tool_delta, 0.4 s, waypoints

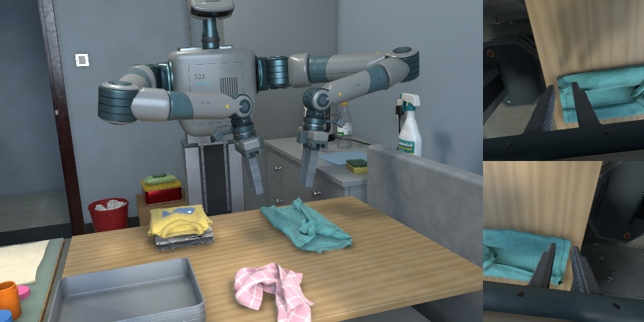R 26 394 1311, 18 98 5, -27 0 96, 29. L 182 394 1355, -15 99 -5, 26 0 -96, 31. Base. Camera 478, -1 23 97, 100 5 0

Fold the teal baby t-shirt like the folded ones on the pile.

R485506558504499499500 L489495557495499500500 B500500500
